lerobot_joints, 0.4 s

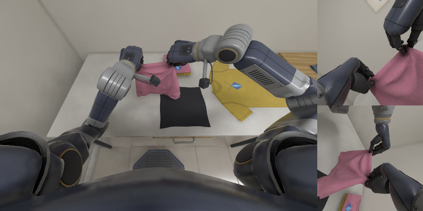R joints 50 85 -70 114 75 -57 -22, 498 -75 1093, 59 0 -81, 19 97 14, 0, tips 20 46 124, 20 63 126, 5 55 127, -12 50 122, -28 52 109. L joints 18 41 -50 128 -7 -92 30, 498 81 1092, 59 0 -81, -80 14 -58, 0, tips 14 -35 124, 22 -50 126, 2 -49 126, -13 -47 122, -28 -49 109. Torso joints 565. Base. Head 0 60. Camera 101 -2 1409, 50 0 -87, 0 -100 0
{"right_j1.pos": 50.1, "right_j2.pos": 85.2, "right_j3.pos": -70.5, "right_j4.pos": 114.5, "right_j5.pos": 74.6, "right_j6.pos": -56.7, "right_j7.pos": -21.7, "right_grip.pos": 0, "right_thumb_x.pos": 19.7, "right_thumb_y.pos": 46.2, "right_thumb_z.pos": 124.1, "right_index_x.pos": 20.4, "right_index_y.pos": 62.9, "right_index_z.pos": 126.1, "right_middle_x.pos": 4.6, "right_middle_y.pos": 54.7, "right_middle_z.pos": 127.0, "right_ring_x.pos": -12.5, "right_ring_y.pos": 50.3, "right_ring_z.pos": 121.8, "right_little_x.pos": -27.6, "right_little_y.pos": 51.8, "right_little_z.pos": 109.1, "left_j1.pos": 18.4, "left_j2.pos": 41.0, "left_j3.pos": -50.2, "left_j4.pos": 128.2, "left_j5.pos": -6.6, "left_j6.pos": -91.6, "left_j7.pos": 29.6, "left_grip.pos": 0, "left_thumb_x.pos": 13.9, "left_thumb_y.pos": -35.0, "left_thumb_z.pos": 123.9, "left_index_x.pos": 22.1, "left_index_y.pos": -50.1, "left_index_z.pos": 125.6, "left_middle_x.pos": 1.6, "left_middle_y.pos": -49.5, "left_middle_z.pos": 126.3, "left_ring_x.pos": -12.7, "left_ring_y.pos": -46.8, "left_ring_z.pos": 121.6, "left_little_x.pos": -28.0, "left_little_y.pos": -49.2, "left_little_z.pos": 109.0, "t1.pos": 564.9, "forward.pos": 0.0, "left.pos": 0.0, "turn_left.pos": 0.0, "pan.pos": -0.1, "tilt.pos": 60.1}

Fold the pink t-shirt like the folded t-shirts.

{"right_j1.pos": 50.2, "right_j2.pos": 85.1, "right_j3.pos": -70.5, "right_j4.pos": 114.3, "right_j5.pos": 74.7, "right_j6.pos": -56.7, "right_j7.pos": -22.0, "right_grip.pos": 0, "right_thumb_x.pos": 19.9, "right_thumb_y.pos": 79.1, "right_thumb_z.pos": 105.0, "right_index_x.pos": 19.9, "right_index_y.pos": 41.6, "right_index_z.pos": 117.8, "right_middle_x.pos": 4.6, "right_middle_y.pos": 40.7, "right_middle_z.pos": 119.6, "right_ring_x.pos": -12.5, "right_ring_y.pos": 50.3, "right_ring_z.pos": 121.8, "right_little_x.pos": -27.5, "right_little_y.pos": 51.8, "right_little_z.pos": 109.1, "left_j1.pos": 18.4, "left_j2.pos": 41.1, "left_j3.pos": -50.1, "left_j4.pos": 128.0, "left_j5.pos": -6.6, "left_j6.pos": -91.5, "left_j7.pos": 29.6, "left_grip.pos": 0, "left_thumb_x.pos": 19.8, "left_thumb_y.pos": -70.0, "left_thumb_z.pos": 107.1, "left_index_x.pos": 18.3, "left_index_y.pos": -28.8, "left_index_z.pos": 114.8, "left_middle_x.pos": 5.5, "left_middle_y.pos": -37.3, "left_middle_z.pos": 119.4, "left_ring_x.pos": -12.7, "left_ring_y.pos": -46.7, "left_ring_z.pos": 121.6, "left_little_x.pos": -27.9, "left_little_y.pos": -49.2, "left_little_z.pos": 109.0, "t1.pos": 565.0, "forward.pos": -62.3, "left.pos": 100.0, "turn_left.pos": 0.1, "pan.pos": 0.0, "tilt.pos": 59.9}
